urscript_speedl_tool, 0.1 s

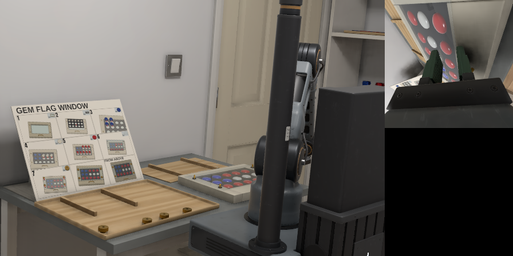R 299 505 1953, -48 72 50, 50 69 -53, 28. Base. Camera 561, 1 18 98, 100 -7 0

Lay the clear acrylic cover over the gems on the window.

speedl(in_tool([-0.003, -0.057, -0.058, -0.07, -0.01, 0.00]), a=5)
rq_move(176)
set_base([0.000, 0.000, 0.00])
